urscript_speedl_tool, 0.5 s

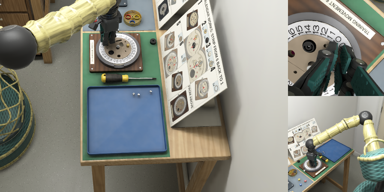R -52 1332 1084, -2 100 -1, -40 0 91, 8. Camera 1396, 6 85 53, 100 -7 0

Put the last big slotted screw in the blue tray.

speedl(in_tool([0.025, -0.150, -0.069, -0.01, 0.00, 0.36]), a=5)
rq_move(255)
